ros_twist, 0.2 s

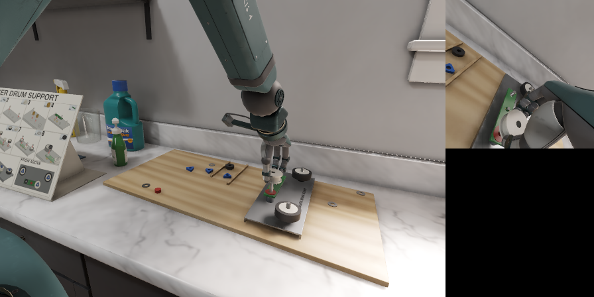R 624 -14 101, 0 0 -100, 100 -5 0, 33, tips 16 21 124, 24 69 125, 6 70 125. Base. Camera 103 -232 362, 76 55 -34, 60 -80 3

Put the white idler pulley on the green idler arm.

twist: {linear: {x: 0.000, y: 0.000, z: -0.002}, angular: {x: 0.00, y: 0.00, z: 0.00}}
gripper: {position: 0.018}
thumb: {thumb_x: 0.000, thumb_y: 0.000, thumb_z: 0.000}
index: {index_x: 0.000, index_y: 0.000, index_z: 0.000}
middle: {middle_x: 0.000, middle_y: 0.000, middle_z: 0.000}
cmd_vel: {linear: {x: 0.000, y: 0.000}, angular: {z: 0.00}}
